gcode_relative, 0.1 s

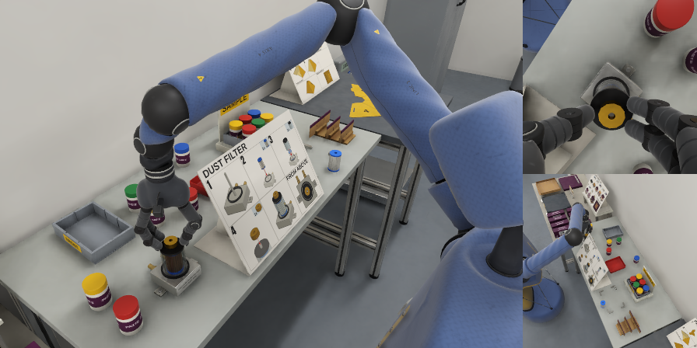R 651 145 137, -1 0 -100, 71 70 -1, 36, tips 0 -30 176, 15 29 178, -15 29 178. Base. Camera 46 486 774, 56 -60 -56, -73 -69 1

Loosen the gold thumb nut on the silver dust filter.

G91 G1 X-0.3 Y0.0 Z0.2 A0.0 B0.0 C0.0 S24.7
M100 (thumb) 0.0 6.8 -2.4
M100 (index) 0.0 -5.0 -1.1
M100 (middle) 0.0 -5.0 -1.2
